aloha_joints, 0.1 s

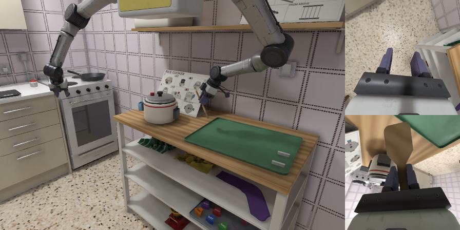R joints 35 30 -90 96 57 -48 -67, 307 -34 1032, -13 44 -89, -75 -62 -20, 22. L joints -23 73 -95 67 -64 -49 34, -114 712 1033, 31 38 -87, 77 -64 0, 45. Torso joints 738. Base. Camera -689 -615 1372, 73 58 -35, 62 -78 0
[-0.408, 1.269, -1.659, 1.170, -1.111, -0.855, 0.596, 0.48, 0.609, 0.524, -1.565, 1.670, 0.987, -0.837, -1.168, 0.23, 0.738, 0.000, 0.000, 0.000]

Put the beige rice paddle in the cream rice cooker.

[-0.408, 1.269, -1.659, 1.169, -1.112, -0.855, 0.597, 0.48, 0.611, 0.418, -1.518, 1.582, 1.141, -0.832, -1.165, 0.01, 0.738, 0.000, 0.000, 0.000]
